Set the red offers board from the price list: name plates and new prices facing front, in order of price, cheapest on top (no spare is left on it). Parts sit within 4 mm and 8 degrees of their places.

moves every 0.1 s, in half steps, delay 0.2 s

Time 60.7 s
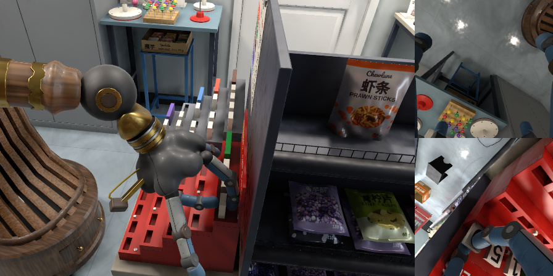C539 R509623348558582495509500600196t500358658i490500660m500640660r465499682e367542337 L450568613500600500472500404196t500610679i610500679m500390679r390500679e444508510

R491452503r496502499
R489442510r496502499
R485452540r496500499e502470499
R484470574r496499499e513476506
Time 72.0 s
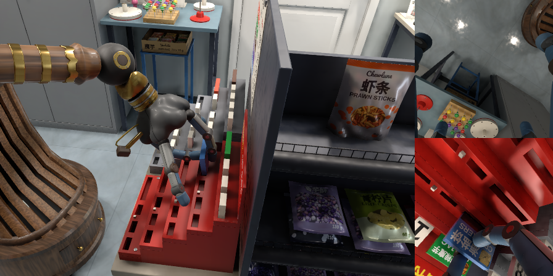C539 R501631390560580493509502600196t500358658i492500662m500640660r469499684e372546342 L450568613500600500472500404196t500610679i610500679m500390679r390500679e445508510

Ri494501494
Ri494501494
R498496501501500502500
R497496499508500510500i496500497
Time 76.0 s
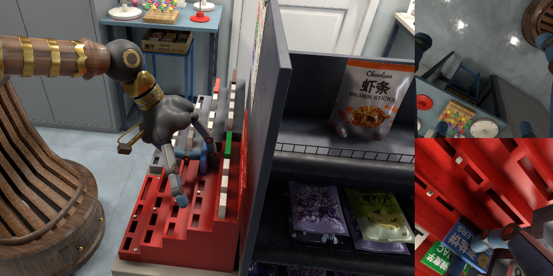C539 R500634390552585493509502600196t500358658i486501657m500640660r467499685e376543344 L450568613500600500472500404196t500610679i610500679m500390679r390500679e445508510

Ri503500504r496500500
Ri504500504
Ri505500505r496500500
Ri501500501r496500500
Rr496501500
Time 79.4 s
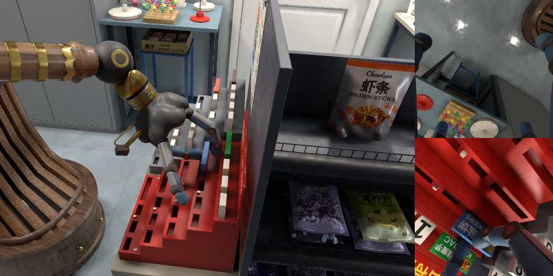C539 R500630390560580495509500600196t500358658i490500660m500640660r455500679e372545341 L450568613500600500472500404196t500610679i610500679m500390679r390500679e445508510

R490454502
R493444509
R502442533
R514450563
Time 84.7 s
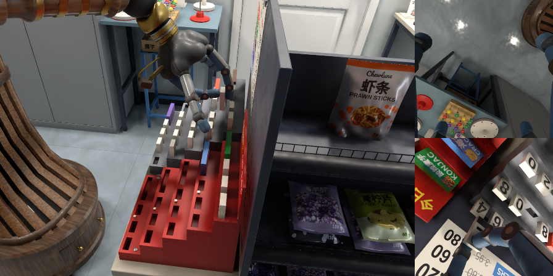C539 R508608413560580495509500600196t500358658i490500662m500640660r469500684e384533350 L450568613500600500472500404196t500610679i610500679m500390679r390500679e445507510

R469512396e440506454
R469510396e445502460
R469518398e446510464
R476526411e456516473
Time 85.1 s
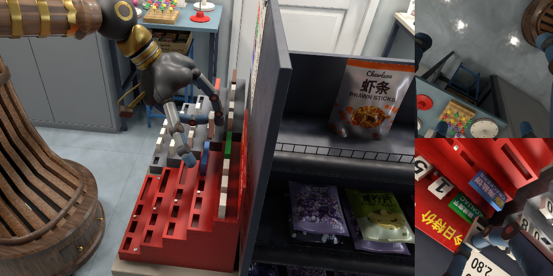C539 R503611394561579495509500600196t500358658i490500662m500640660r469500684e373533341 L450568613500600500472500404196t500610679i610500679m500390679r390500679e445507510

R485540429e473522484
R496548461500502500500
R504552488
R507540502
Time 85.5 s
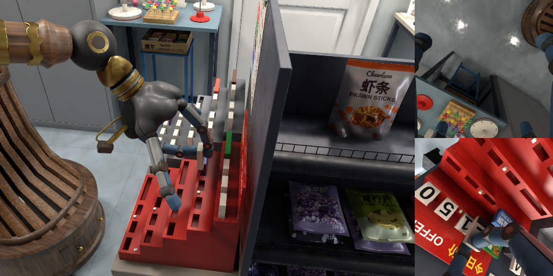C539 R498619373560580495509500600196t500358658i490500662m500640660r469500684e362538334 L450568613500600500472500404196t500610679i610500679m500390679r390500679e444508510

R501528504
R497512503
hold
hold
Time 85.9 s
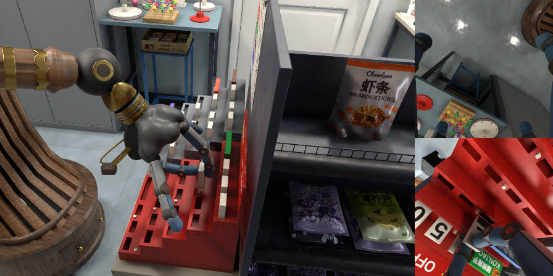C539 R499627372560580495509500600196t500358658i490500662m500640660r469500684e363543336 L450568613500600500472500404196t500610679i610500679m500390679r390500679e444508510

R499498503
hold
hold
R499498503
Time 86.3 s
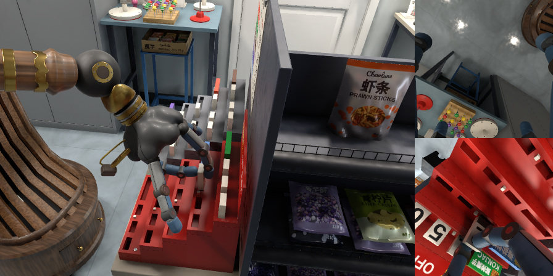C539 R499627372560580494509500600196t500358658i490500662m500640660r469500684e364543336 L450568613500600500472500404196t500610679i610500679m500390679r390500679e444508510

R499498504
hold
hold
hold
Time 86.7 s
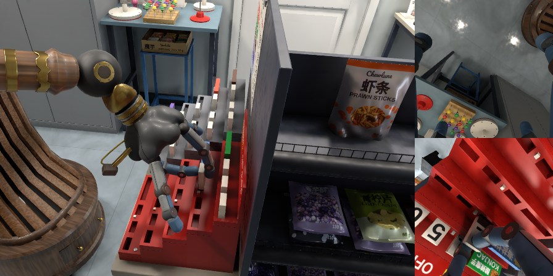C539 R499627373560580494509500600196t500358658i490500662m500640660r469500684e364543336 L450568613500600500472500404196t500610679i610500679m500390679r390500679e444508510

R498498501504500505500
R498500501507500508500
R498502501506500506500
R498506501
R498510501
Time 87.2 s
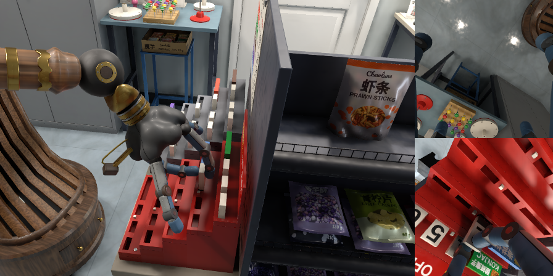C539 R499628373557582497509497599196t500358658i490500662m500640660r469500684e365542336 L450568613500600500472500404196t500610679i610500679m500390679r390500679e444508510

R496514501e509506507
R498512501i501500499
R498510501i502500500
Ri502500500
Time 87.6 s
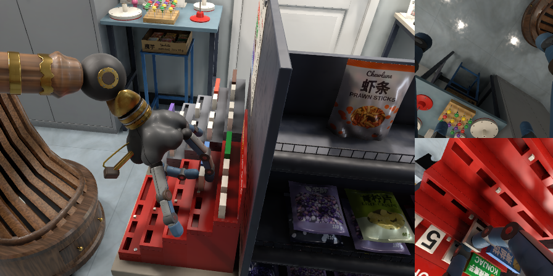C539 R499630373557582498509496599196t500358658i490500662m500640660r468499685e365543337 L450568613500600500472500404196t500610679i610500679m500390679r390500679e445507510

Ri500500499r504500499
Ri499500498r505500498
Ri497500497r505500498
Ri497500499r496500500
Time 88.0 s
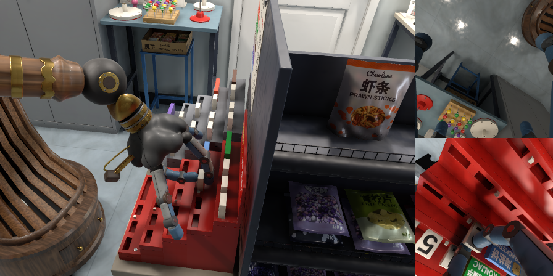C539 R499632373557582498509496599196t500358658i492500661m500640660r470499684e365544337 L450568613500600500472500404196t500610679i610500679m500390679r390500679e445508510

Ri496500499
Ri496500499r496500500
Rr496500500
R499498503i501500500r495500500
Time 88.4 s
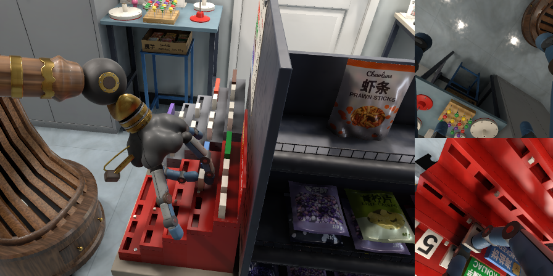C539 R499632373557582498509496599196t500358658i489500660m500640660r467499684e365544337 L450568613500600500472500404196t500610679i610500679m500390679r390500679e445508510

Rr494500501
Ri502500501r496500500
Rr496500500
Rr496501499
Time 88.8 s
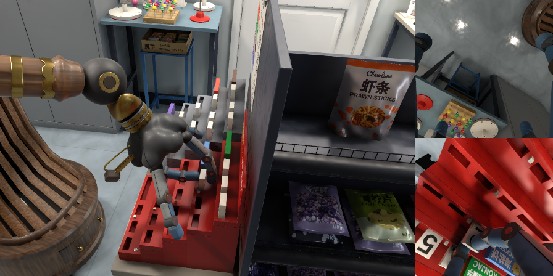C539 R499632373557582498509496599196t500358658i488500660m500640660r462499684e365544337 L450568613500600500472500404196t500610679i610500679m500390679r390500679e445508510

Rr496501499
Rr496500499
Rr496500499
Rr496500499
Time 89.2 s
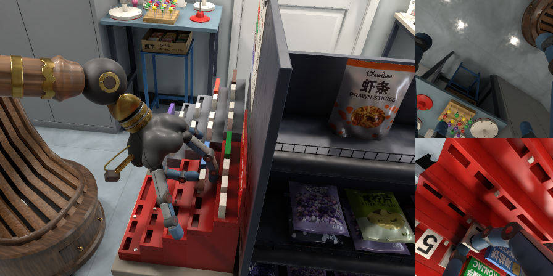C539 R499632373557582498509496599196t500358658i489500660m500640660r457500683e365544337 L450568613500600500472500404196t500610679i610500679m500390679r390500679e445508510

R496496501r496500499
R494488502r496500499
R492476501r496500499
R490460502r499500499
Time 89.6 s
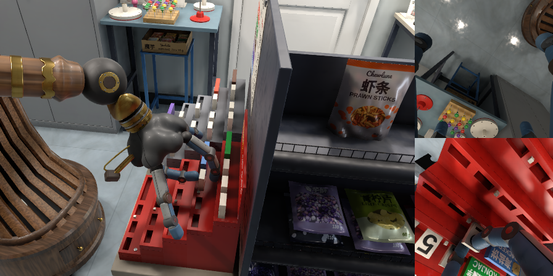C539 R499631373557582498509496599196t500358658i489500660m500640660r453500682e365543337 L450568613500600500472500404196t500610679i610500679m500390679r390500679e445508510

R491448505r502500498
R493446528499498498500r504500498
R496454555497498499500e523472511
R502474582497500499500r502500499e541486524
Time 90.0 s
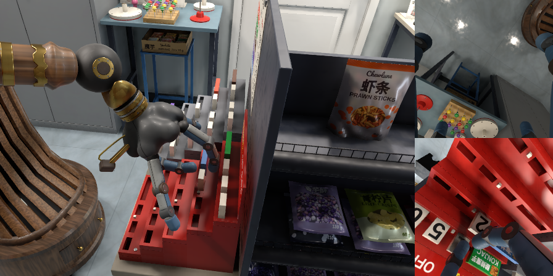C539 R497624373557582498510496599196t500358658i489500660m500640660r452500681e363539335 L450568613500600500472500404196t500610679i610500679m500390679r390500679e445508510

R507492595497500497500e550506533
R509500601497500497500e552514537
R507504602497500497500e556516541
R507502600e557516545
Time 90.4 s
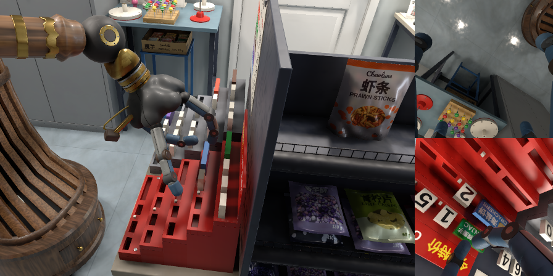C539 R498618389558581497509498600196t500358658i489500660m500640660r455500679e369536339 L450568613500600500472500404196t500610679i610500679m500390679r390500679e444508510

R505504596497500497500e552516545
R507522576e545526543
R507546553e535540538
R507554525e520538525
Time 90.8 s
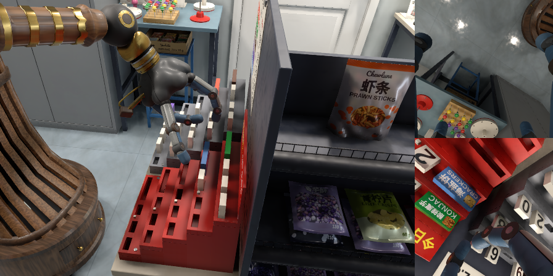C539 R500619413560580495509500600196t500358658i489500660m500640660r455500679e383540349 L450568613500600500472500404196t500610679i610500679m500390679r390500679e445508510

R505548507
R504534499
R502522499
R502510499
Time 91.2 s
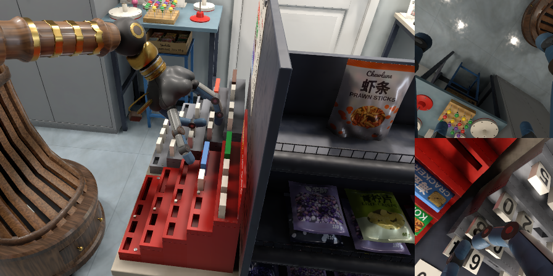C539 R502631417560580494509500600196t500358658i489500660m500640660r455500679e385547353 L450568613500600500472500404196t500610679i610500679m500390679r390500679e444508510

hold
hold
hold
hold
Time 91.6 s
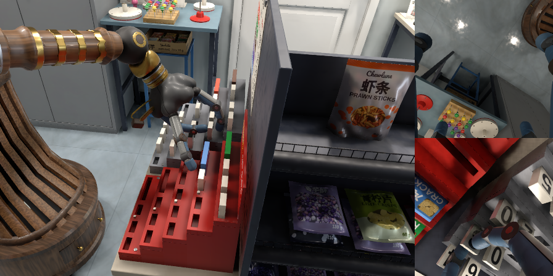C539 R503633417560580494509500600196t500358658i489500660m500640660r455500679e386548354 L450568613500600500472500404196t500610679i610500679m500390679r390500679e444508510

hold
R497496497
hold
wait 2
Rr504500501
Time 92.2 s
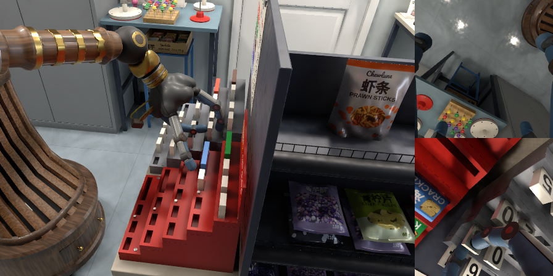C539 R503633417560580494509500600196t500358658i489500660m500640660r455500679e385548353 L450568613500600500472500404196t500610679i610500679m500390679r390500679e445508510

hold
Rr504500501
Rr504500501
Rr504500501
Rr504500501
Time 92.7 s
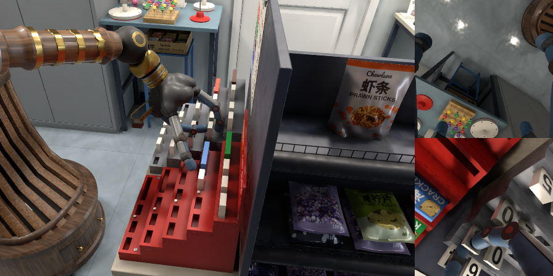C539 R503633417560580494509500600196t500358658i489500660m500640660r459500680e385548353 L450568613500600500472500404196t500610679i610500679m500390679r390500679e445508510

Rr504500501
Rr504500501
Rr504500500
Rr504500500
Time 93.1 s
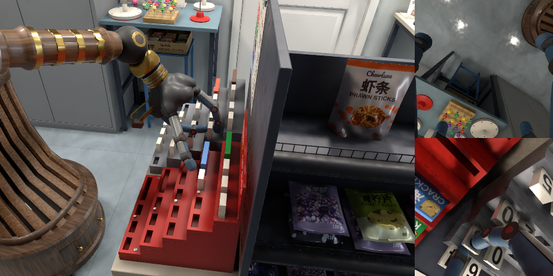C539 R503633417560580494509500600196t500358658i489500660m500640660r464500682e385548353 L450568613500600500472500404196t500610679i610500679m500390679r390500679e445508510

Rr504500500
Ri501500500r504500500
Rr504500500
R496490501i501500500r504500500
R496478501r504500500
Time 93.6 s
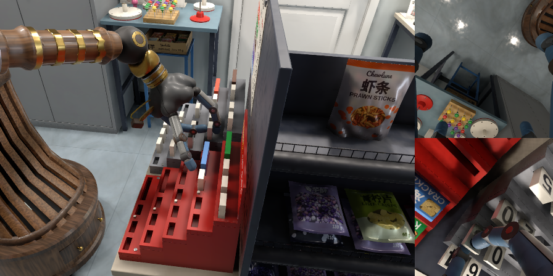C539 R503633417560580494509500600196t500358658i490500660m500640660r467500682e385548353 L450568613500600500472500404196t500610679i610500679m500390679r390500679e444508510

R496460499r504500500
R493446498i498500499r504500500
R487434494i497500499e496456489
R484428480
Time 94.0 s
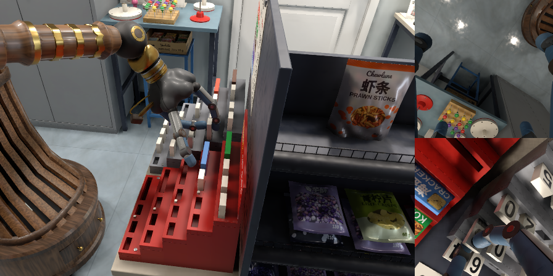C539 R503627417560580494509500600196t500358658i491500661m500640660r469500684e385544352 L450568613500600500472500404196t500610679i610500679m500390679r390500679e445508510

R485446446
R485474412
R488490392e448486457
R487498390e447488460
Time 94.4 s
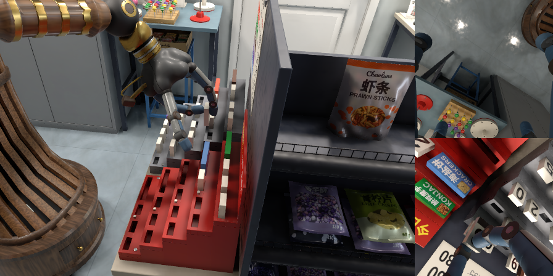C539 R500615412560580494509501600196t500358658i490500662m500640660r469500684e381537347 L450568613500600500472500404196t500610679i610500679m500390679r390500679e445508510

R488498392e448494463
R487498394e450496467
R489498393e456496473
R489500395e462496478
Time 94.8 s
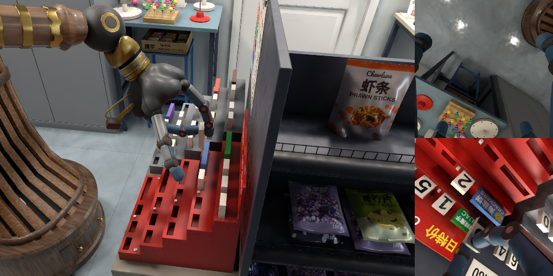C539 R498614385560580495509500600196t500358658i490500662m500640660r469500684e365534336 L450568613500600500472500404196t500610679i610500679m500390679r390500679e444508510

R492516407e469508484
R497530427e487520494
R505542460
R507552489
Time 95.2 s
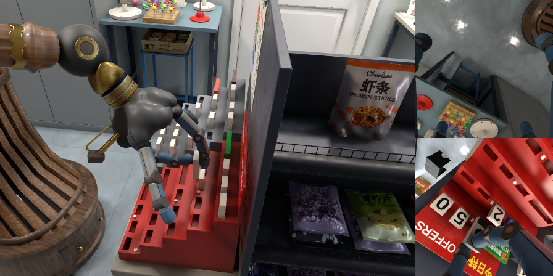C539 R496616365560580495509500600196t500358658i490500662m500640660r469500684e359534332 L450568613500600500472500404196t500610679i610500679m500390679r390500679e444508510

R505542502
R501526502
R499510503
hold
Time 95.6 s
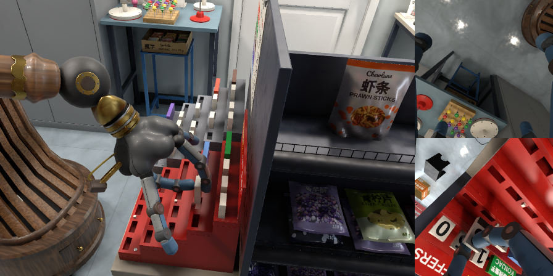C539 R498626360560580495509500600196t500358658i490500662m500640660r469500684e359541333 L450568613500600500472500404196t500610679i610500679m500390679r390500679e445508510

hold
hold
hold
hold
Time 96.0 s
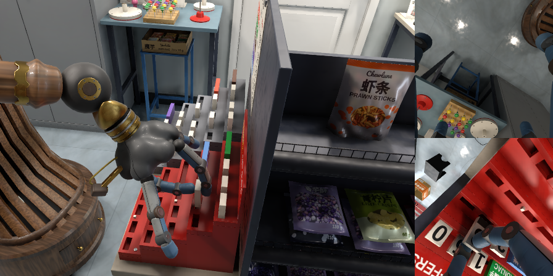C539 R498627360560580495509500600196t500358658i490500662m500640660r469500684e359541333 L450568613500600500472500404196t500610679i610500679m500390679r390500679e445508510

R499498503
R498498505
hold
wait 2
R498500501501500502500
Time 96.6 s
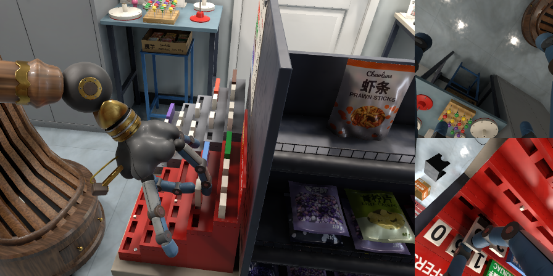C539 R498627360560580494509500600196t500358658i490500662m500640660r469500684e359541333 L450568613500600500472500404196t500610679i610500679m500390679r390500679e445508510

R498502501501500504500
R498504501
R498506501
R498510501
R498512501
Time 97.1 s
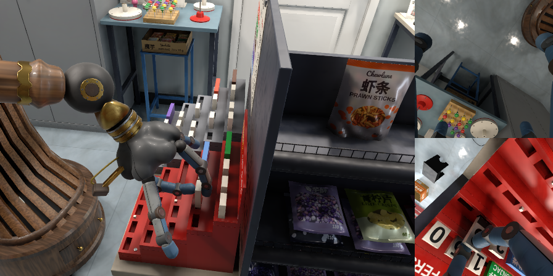C539 R498628360559581495509500600196t500358658i490500662m500640660r469500684e360541333 L450568613500600500472500404196t500610679i610500679m500390679r390500679e444508510

R499512503
R499510503e511504507
R499506503
R498500501498500501500
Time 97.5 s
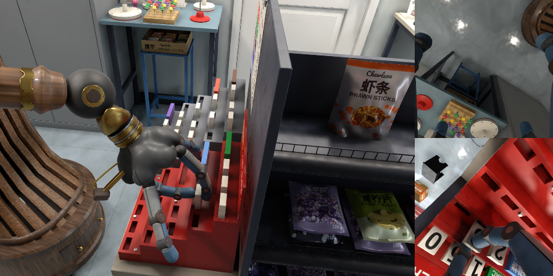C539 R498631360559581495509500600196t500358658i490500662m500640660r469500684e360543334 L450568613500600500472500404196t500610679i610500679m500390679r390500679e445508510

Ri500500499
Ri500500498
Rr496500500
Ri499500498
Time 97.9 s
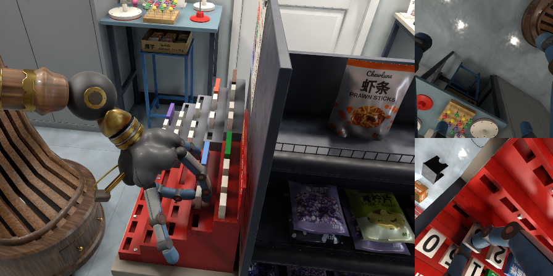C539 R498632360558581495509500600196t500358658i490500661m500640660r469500684e361543334 L450568613500600500472500404196t500610679i610500679m500390679r390500679e445508510

Ri498500499r496500500
Ri499500500r496500500
Ri500500501r496500500
Rr496500500
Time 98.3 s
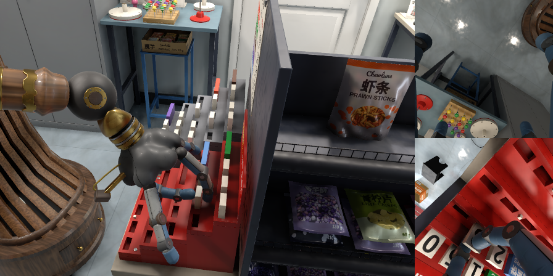C539 R498632360558581494509500600196t500358658i489500659m500640660r465500684e361543334 L450568613500600500472500404196t500610679i610500679m500390679r390500679e445508510

Rr496500500
Rr496500499
Rr496500499
Rr496500499
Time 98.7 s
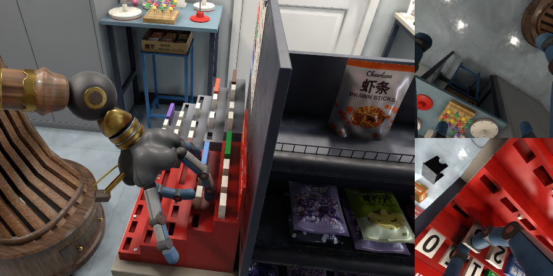C539 R498632360558581494509500600196t500358658i490500660m500640660r460500684e361543334 L450568613500600500472500404196t500610679i610500679m500390679r390500679e445508510

Rr496500499
Rr496500499
Rr496500499
R497496503r496500499
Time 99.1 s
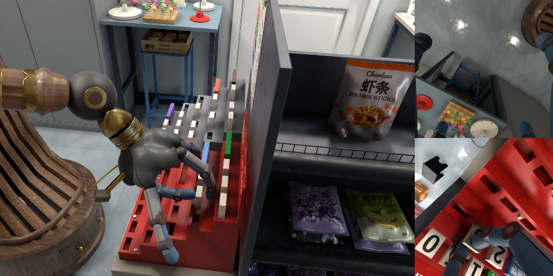C539 R498632360558581494509500600196t500358658i490500660m500640660r456500683e361543334 L450568613500600500472500404196t500610679i610500679m500390679r390500679e445508510

R494488502r498500499
R492476501r500500499
R490460502r501500498
R490446508r502500498
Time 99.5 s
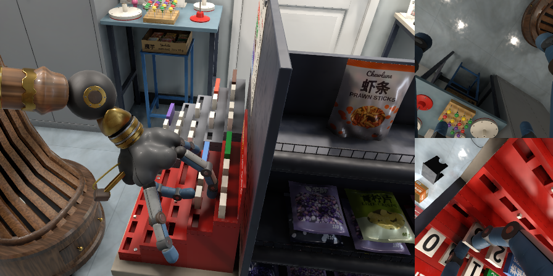C539 R497630360558581494509500600196t500358658i490500660m500640660r452500681e360541334 L450568613500600500472500404196t500610679i610500679m500390679r390500679e445508510

R495446532r502500498
R498454558e518476508
R503474584500500500500e537488519
R508490599e543502525
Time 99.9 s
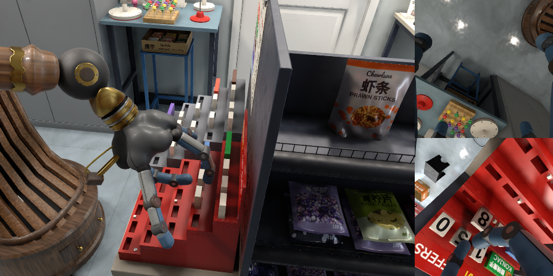C539 R496620364559581495509500600196t500358658i490500660m500640660r455500679e360535333 L450568613500600500472500404196t500610679i610500679m500390679r390500679e445508510

R509500605e550512531
R508498604499500498500e554512536
R506500604e552516537
R507500602e552512538
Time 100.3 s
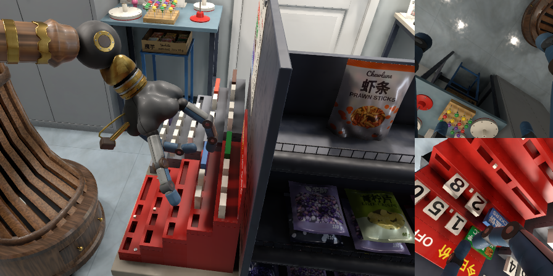C539 R498618385559581494509500600196t500358658i490500660m500640660r455500678e369536339 L450568613500600500472500404196t500610679i610500679m500390679r390500679e445507510

R507500602e557516545
R507498602499500498500e556516548
R507500602e554510548
R507504600
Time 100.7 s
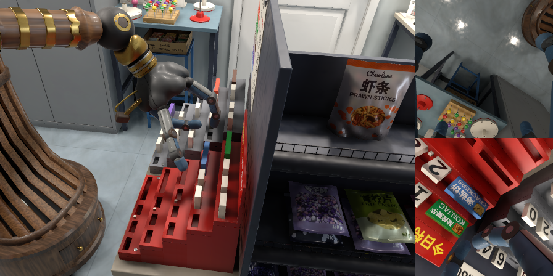C539 R500618408559580494509500600196t500358658i490500660m500640660r455500678e381539348 L450568613500600500472500404196t500610679i610500679m500390679r390500679e445508510

R506522581
R508542557
R508552527
R505550507e509534518
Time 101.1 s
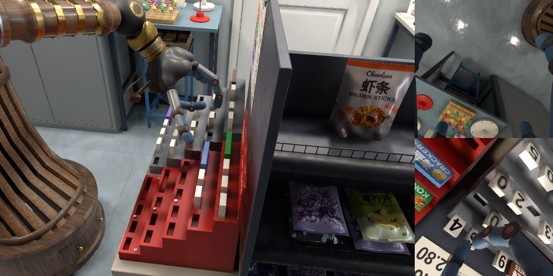C539 R502622427560580494509501600196t500358658i490500660m500640660r455500678e390544358 L450568613500600500472500404196t500610679i610500679m500390679r390500679e444508510

R503536497e503520509
R504522499
R501510497
hold
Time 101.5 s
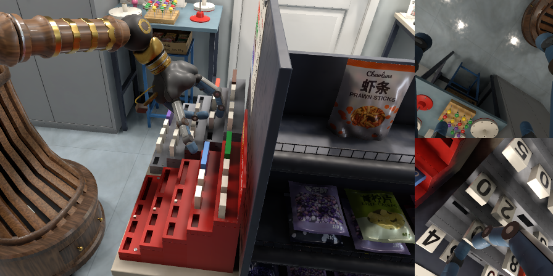C539 R504632429560580494509500600196t500358658i490500660m500640660r455500678e392549360 L450568613500600500472500404196t500610679i610500679m500390679r390500679e445508510

hold
hold
hold
hold
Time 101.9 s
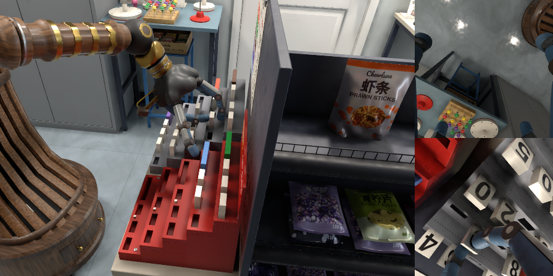C539 R504633429560580494509500600196t500358658i490500660m500640660r455500678e392549360 L450568613500600500472500404196t500610679i610500679m500390679r390500679e445508510

hold
R497498499
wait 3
Rr504500501
hold
Rr504500501
Rr504500501
Rr504500501
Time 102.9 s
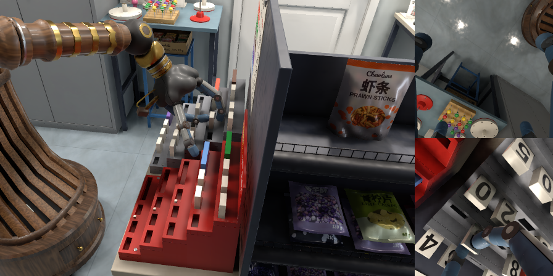C539 R504633429560580494509500600196t500358658i490500660m500640660r459500680e391549360 L450568613500600500472500404196t500610679i610500679m500390679r390500679e445508510

Rr504500501
Rr504500501
Rr504500500
Rr504500500
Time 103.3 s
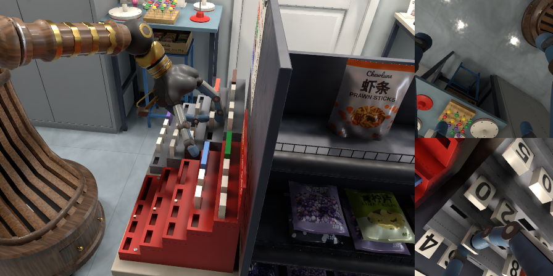C539 R504633429560580494509500600196t500358658i490500660m500640660r463500681e391549360 L450568613500600500472500404196t500610679i610500679m500390679r390500679e445508510

Rr504500500
Rr504500500
Rr504500500
Rr504500500
R496490499
R496478499r504500500
R496462499
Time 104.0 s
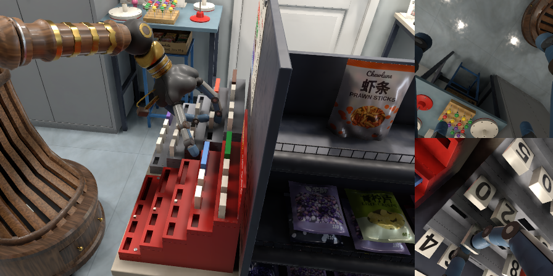C539 R504632429560580494509500600196t500358658i490500660m500640660r467500682e391549360 L450568613500600500472500404196t500610679i610500679m500390679r390500679e445508510

R493448498i499500499r504501500
R488432491e495460487
R484426480e488454479
R485446446e469464462
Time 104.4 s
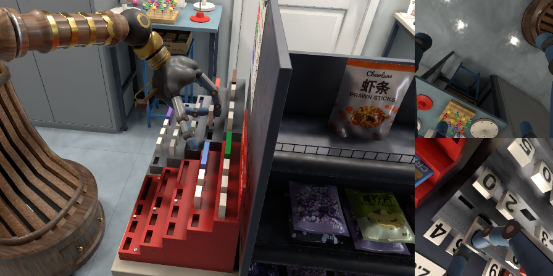C539 R503624429560580494509500600196t500358658i490500661m500640660r468500683e390542357 L450568613500600500472500404196t500610679i610500679m500390679r390500679e445508510

R487472413e455480453
R487490394e445490448
R487496390e447494453
R488500392e446496456
